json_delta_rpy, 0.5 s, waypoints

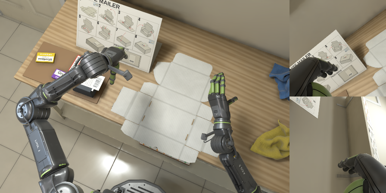R 623 -143 1092, 95 -25 -20, 31 84 45, 96, tips 15 -12 123, 21 106 124, 4 106 125, -13 107 122, -28 104 102. L 524 262 1141, 0 0 -100, -100 0 0, 96, tips 15 12 123, 21 -106 124, 4 -106 125, -13 -107 122, -28 -104 102. Base. Camera 117 -10 2058, 34 14 -93, 37 -93 0

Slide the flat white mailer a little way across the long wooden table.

{"right": {"position": {"x": -15.2, "y": -33.6, "z": -142.6}, "rotation": {"roll": 28.9, "pitch": 44.9, "yaw": -10.0}, "thumb": {"thumb_x": -0.1, "thumb_y": 0.1, "thumb_z": 0.0}, "index": {"index_x": 0.0, "index_y": -0.1, "index_z": 0.0}, "ring": {"ring_x": 0.0, "ring_y": -0.1, "ring_z": 0.0}, "little": {"little_x": 0.0, "little_y": -0.1, "little_z": 0.0}}, "left": {"position": {"x": 0.4, "y": -0.2, "z": -0.2}, "rotation": {"roll": 0.0, "pitch": 0.1, "yaw": 0.0}}}
